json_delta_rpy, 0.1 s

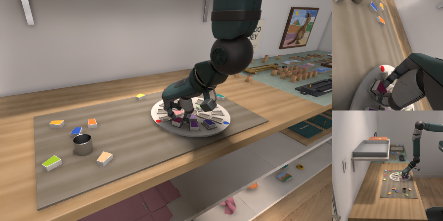R 521 70 36, 16 -24 -96, 87 49 2, 7, tips 16 31 124, 16 61 125, 7 43 67. Base. Camera 134 352 318, 74 -46 -48, -51 -86 4

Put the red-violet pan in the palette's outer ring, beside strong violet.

{"arm": {"position": {"x": 0.1, "y": 0.0, "z": -0.6}, "grip": 0.00, "thumb": {"thumb_x": -0.2, "thumb_y": -2.3, "thumb_z": 0.6}, "index": {"index_x": -0.3, "index_y": 3.3, "index_z": 1.0}}}
